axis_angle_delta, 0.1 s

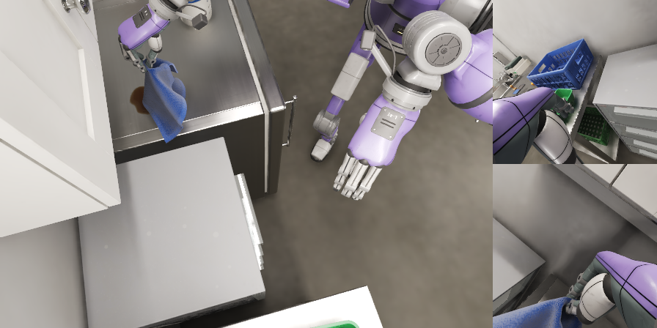R 511 -463 209, 17 -13 -98, 78 -59 21, 0, tips 15 37 124, 21 50 125, 4 47 125, -12 47 122. L 529 32 280, 0 0 -100, -100 0 0, 96, tips 15 12 123, 21 -106 124, 4 -106 125, -13 -107 122. Camera 813 10 865, -29 -22 -93, -50 87 -5

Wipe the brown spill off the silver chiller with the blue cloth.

right position: 0.6 -0.6 -1.5; rotation: 0.57 0.76 -0.31 1.6; thumb: 1.0 5.2 -3.9; index: -0.4 -3.4 -2.2; middle: 0.2 -1.7 -1.2; ring: 0.0 0.0 0.0
left position: 0.0 0.0 -0.1; rotation: -0.42 -0.57 -0.71 1.1; gripper: 9.1; thumb: 0.0 -0.8 0.1; index: 0.0 0.8 0.1; middle: 0.0 0.8 0.0; ring: 0.0 0.8 0.0
